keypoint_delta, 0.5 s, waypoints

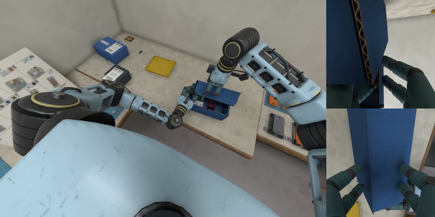R 227 414 323, 4 100 9, -37 10 -92, 55, tips 19 -36 131, 19 36 131, -19 38 131, -19 -36 131. L 163 490 365, 51 2 86, -85 -12 51, 0, tips 19 5 130, 19 -8 130, -19 -5 130, -19 8 130. Base. Head 29 63. Camera 601, 0 89 45, 100 0 0

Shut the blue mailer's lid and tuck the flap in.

R501509501501498506498500498t500501500i500503501m500498500r500500500 L500499500501501501501502501t500488494i500531478m500521487r500469478 B500500500 E498496
